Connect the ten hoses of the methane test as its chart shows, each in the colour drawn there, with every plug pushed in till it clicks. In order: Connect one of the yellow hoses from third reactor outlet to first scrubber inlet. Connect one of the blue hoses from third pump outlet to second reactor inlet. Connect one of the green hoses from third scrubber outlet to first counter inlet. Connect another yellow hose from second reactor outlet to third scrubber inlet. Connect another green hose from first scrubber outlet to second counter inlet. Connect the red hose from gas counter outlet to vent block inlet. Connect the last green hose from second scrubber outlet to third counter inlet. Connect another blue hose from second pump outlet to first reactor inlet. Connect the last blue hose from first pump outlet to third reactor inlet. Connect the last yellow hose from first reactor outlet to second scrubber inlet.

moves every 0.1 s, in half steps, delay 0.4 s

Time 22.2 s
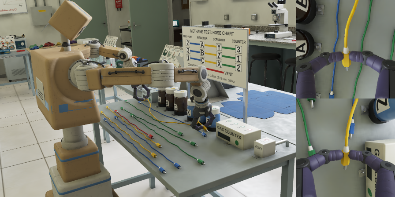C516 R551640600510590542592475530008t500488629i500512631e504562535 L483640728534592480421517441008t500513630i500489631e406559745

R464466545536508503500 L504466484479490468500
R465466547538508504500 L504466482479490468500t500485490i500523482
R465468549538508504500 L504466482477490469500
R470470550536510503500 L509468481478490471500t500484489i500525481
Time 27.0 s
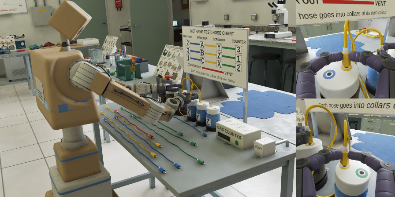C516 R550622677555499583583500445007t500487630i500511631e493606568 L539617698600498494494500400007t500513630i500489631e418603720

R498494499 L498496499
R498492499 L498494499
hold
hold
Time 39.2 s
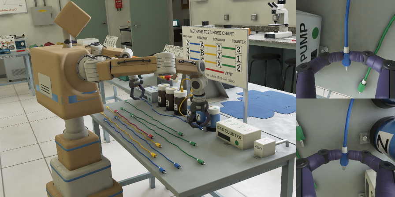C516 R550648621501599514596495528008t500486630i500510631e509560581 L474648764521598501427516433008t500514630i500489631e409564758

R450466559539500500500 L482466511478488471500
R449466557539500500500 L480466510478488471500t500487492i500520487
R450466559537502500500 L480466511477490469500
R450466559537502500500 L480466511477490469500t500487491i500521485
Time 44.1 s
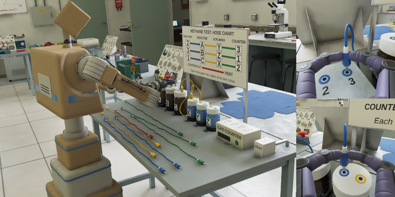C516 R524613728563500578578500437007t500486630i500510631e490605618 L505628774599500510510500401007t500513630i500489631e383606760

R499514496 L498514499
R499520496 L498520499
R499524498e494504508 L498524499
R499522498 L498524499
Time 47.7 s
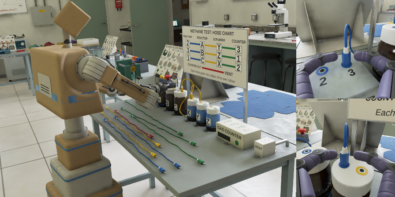C516 R524618728563500578578500437026t500478630i500521630e488607619 L504633774599500510510500401026t500522630i500479631e384609757

R471494452495494497500e521496461 L447488496505506505500
R473494447492490494500e527490445 L445486496509510510500
R479496444487484491500 L448486499512514515500
R484498442481478491500 L451482503517518518500
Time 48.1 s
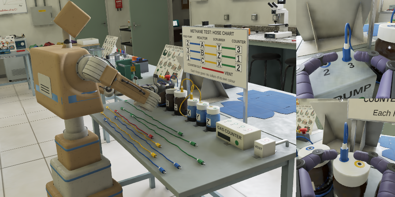C516 R521617724562500578578500438026t500478630i500521630e489608615 L499633773599501511511500401026t500522630i500479631e379609759

R489498443478474489500 L453482504520520521500
R489498443478472487500 L456484506521522523500
R488498441478472487500 L454482506519522526500
R488500441478472489500 L454480506519522526500
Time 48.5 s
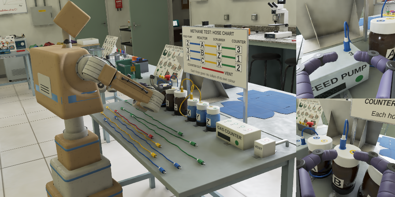C516 R515617712555505583583491446026t500478630i500521630e495606604 L487631773600509503502509400026t500522630i500479631e366604767

R488500441477472490500e519430431 L454480506521522525500e481436522
R489500443477472490500 L456482506521524525500
R489500445477472490500 L456482508519522526500
R489500443477472490500 L456480508519522526500
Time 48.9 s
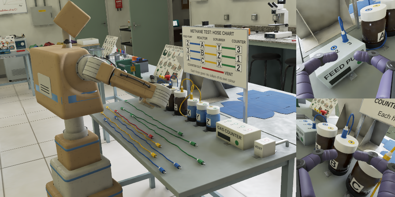C516 R513617700539515591591476465026t500478630i500521630e502596586 L477628774596527491485522404026t500522630i500479631e357591774

R488500441475472490500 L456482506519522526500
R491502442475474490500 L459484503519520526500
R497504441473478491500 L464486504519520526500
R502506439470484496500 L473494501517518526500
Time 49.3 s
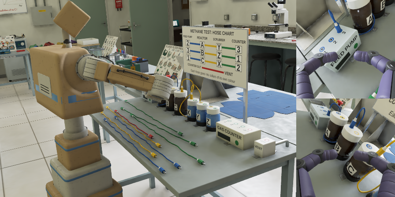C516 R510618688522528593593464489026t500478630i500521630e504582571 L467625776587546482465533412026t500522630i500479631e352579778

R511510439467488499500 L482502501516516529500
R519514439463492502500 L487508499514514529500
R522518436459498503500 L493512496514512527500
R524518436459500503500e506462507 L495514495514510527500
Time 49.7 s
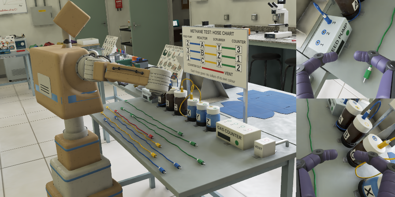C516 R508620676509544589590458512026t500478630i500521630e502572560 L459623777574563478447536424026t500522630i500479631e352570779

R524516436459500503500 L495512495514510529500
R524516436459500503500 L493512496514510529500
R523516438459500503500 L493514496514510527500
R523516438459500503500 L495514495516510527500
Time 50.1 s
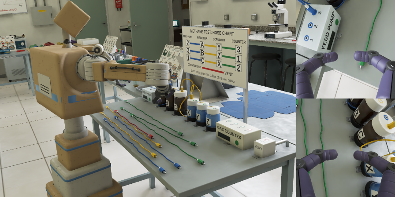C516 R511624662505566575589464526026t500478630i500521630e501565556 L456627777558579479433532433026t500522630i500479631e360565780

R523518438459500503500 L495514497515510525500
R523518438459500501500 L493516496513510525500e565476479
R521518440459500501500 L492516494514510527500e569468471
R523518440461500500500 L492514494514510527500e573474464
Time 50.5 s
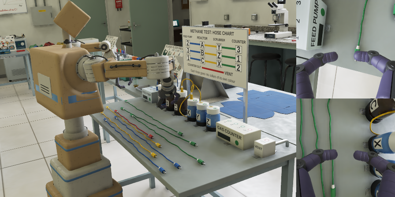C516 R517629648503585553590474536026t500478630i500521630e502559558 L454631776538591484422523442026t500522630i500479631e373561778

R521518439461502502500 L493514496514510527500e571478462
R519514447465502501500e512474551 L495510495513508524500e564482462
R513512457471500501500e509476547 L493510498511506518500e549490468
R511504470479500499500e507486535 L495506497507506512500e536492474
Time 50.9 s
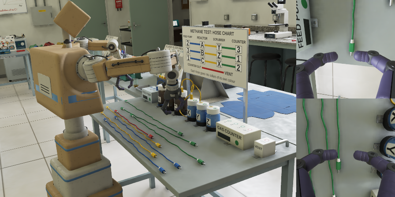C516 R521634634501596526590487542026t500478630i500521630e504555564 L452635776518598491414512450026t500522630i500479631e386555773

R504502482487500499500 L495502497
L496500499501500504500
L496498499501500502500
hold
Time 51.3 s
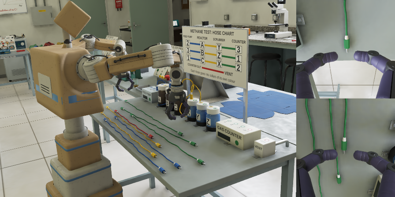C516 R526638623500600504590498544026t500478630i500521630e506551573 L451638775503600499410502456026t500522630i500479631e398551766

hold
hold
hold
R498498501 L496502501
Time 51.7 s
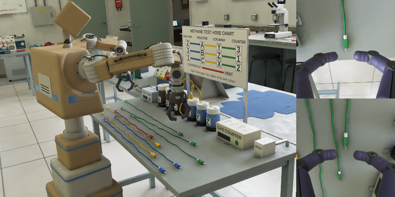C516 R526638621500600500590500544026t500478630i500521630e507550575 L451638775500600500410500457026t500522630i500479631e401551764

R497498503
L496500499
L496498499
R498496499
hold
R498504499 L496504499
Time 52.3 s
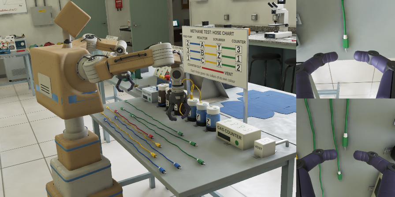C516 R526638622500600500590500544026t500478630i500521630e507550575 L451639776500600500410500457026t500522630i500479631e401551764

R498514499 L496516499
R498530499 L496532499
R498546501 L498548499
R498552501 L496554499
R496548501499498498500 L496550501
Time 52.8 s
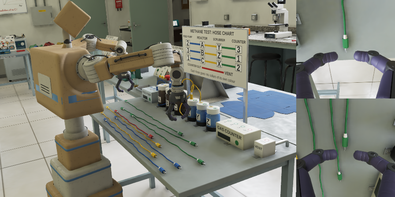C516 R526639622500600500590500544026t500478630i500521630e507551575 L451639776500600500410500457026t500522630i500479631e400552764

R496538499 L496540499
R498530499 L498530499
R498520499 L498520499
R498512499 L498512499
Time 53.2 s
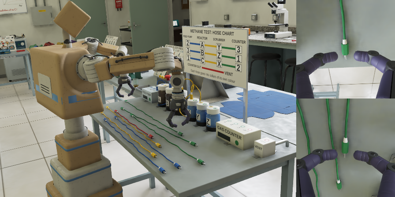C516 R526648622500600500590500544026t500478630i500521630e508556577 L451649776500600500410500457026t500522630i500479631e402558764

R498504501
L496500499
hold
hold
